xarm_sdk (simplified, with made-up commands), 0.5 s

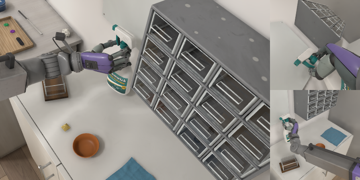R 167 895 224, 1 100 6, 98 -2 21, 38, tips 14 24 121, 20 79 123, 3 75 122, -13 74 119, -28 92 103. Camera 519 418 760, -30 55 -78, 74 65 17
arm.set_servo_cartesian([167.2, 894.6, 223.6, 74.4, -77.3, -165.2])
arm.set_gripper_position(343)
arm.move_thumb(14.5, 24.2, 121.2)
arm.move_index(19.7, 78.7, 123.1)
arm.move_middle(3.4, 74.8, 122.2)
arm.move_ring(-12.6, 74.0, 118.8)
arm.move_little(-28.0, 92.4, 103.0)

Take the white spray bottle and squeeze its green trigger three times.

arm.set_servo_cartesian([166.3, 894.7, 223.5, 74.8, -77.1, -165.7])
arm.set_gripper_position(316)
arm.move_thumb(14.2, 23.2, 121.6)
arm.move_index(19.8, 79.2, 123.0)
arm.move_middle(3.3, 75.3, 122.3)
arm.move_ring(-12.6, 74.7, 119.0)
arm.move_little(-27.9, 93.3, 102.4)
